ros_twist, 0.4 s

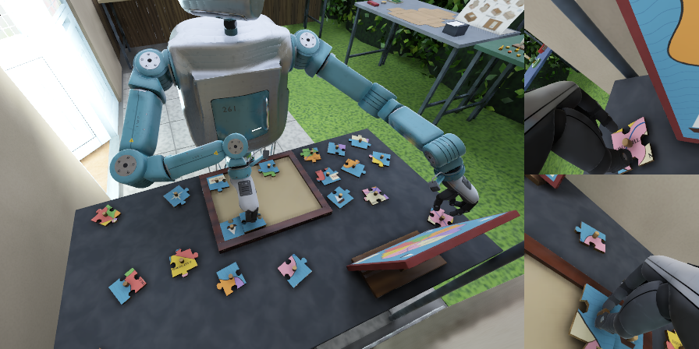R 467 -65 54, 0 0 -100, 99 -11 0, 0, tips 15 38 125, 16 60 126, 7 43 69. L 638 497 64, 0 -1 -100, -65 -76 1, 16, tips 15 -25 124, 15 -69 126, 7 -43 74. Base. Camera 848 -146 677, -64 20 -75, 30 95 -1

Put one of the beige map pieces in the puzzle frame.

right_twist: {linear: {x: 0.001, y: 0.000, z: -0.001}, angular: {x: 0.00, y: 0.00, z: 0.00}}
right_gripper: {position: 0.000}
right_thumb: {thumb_x: 0.000, thumb_y: 0.000, thumb_z: 0.000}
right_index: {index_x: 0.000, index_y: 0.000, index_z: 0.000}
right_middle: {middle_x: 0.000, middle_y: 0.000, middle_z: 0.000}
left_twist: {linear: {x: 0.009, y: 0.027, z: -0.050}, angular: {x: -0.01, y: -0.01, z: 0.12}}
left_gripper: {position: 0.015}
left_thumb: {thumb_x: 0.000, thumb_y: 0.000, thumb_z: 0.000}
left_index: {index_x: 0.000, index_y: 0.000, index_z: 0.000}
left_middle: {middle_x: 0.000, middle_y: 0.000, middle_z: 0.000}
cmd_vel: {linear: {x: 0.000, y: 0.000}, angular: {z: 0.000}}
